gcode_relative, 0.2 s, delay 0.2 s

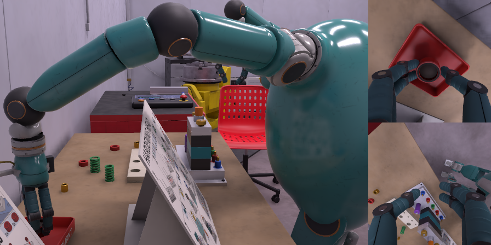R 364 -65 262, 0 0 -100, -95 -31 0, 34, tips 0 -26 145, 12 25 147, -12 25 147. L 261 734 48, 0 -1 -100, 97 -23 0, 36, tips 0 26 145, 12 -26 146, -12 -27 147. Base. Camera -411 1054 414, 65 -73 -22, -74 -67 1

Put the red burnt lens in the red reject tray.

T1 G91 G1 X0.0 Y0.0 Z0.0 A0.0 B0.0 C0.0 S34.2
T2 G91 G1 X-0.2 Y-0.4 Z-7.4 A0.0 B0.0 C0.0 S21.5
